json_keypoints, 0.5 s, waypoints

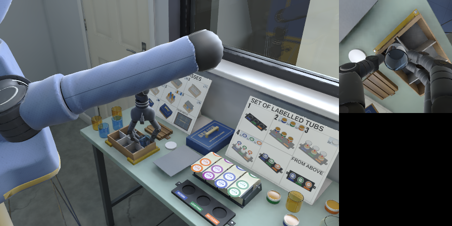R 571 -56 74, 1 0 -100, -82 58 -1, 50, tips 0 -37 177, 15 36 178, -15 36 178. Base. Camera 37 -1097 931, 46 71 -53, 84 -55 -1
{"arm": {"points": [570.4, -55.8, 194.0, 600.0, -76.2, 74.2, 542.3, -35.6, 73.8], "thumb": [0.0, -37.0, 176.6], "index": [15.2, 35.7, 178.0], "middle": [-15.2, 36.2, 178.0]}, "base": [0.0, 0.0, 0.000]}

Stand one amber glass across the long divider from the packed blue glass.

{"arm": {"points": [571.0, -56.0, 203.3, 606.4, -80.5, 83.5, 537.0, -31.6, 83.0], "thumb": [0.0, -44.6, 176.5], "index": [15.2, 43.2, 178.0], "middle": [-15.2, 42.6, 178.0]}, "base": [0.1, -0.1, 0.000]}
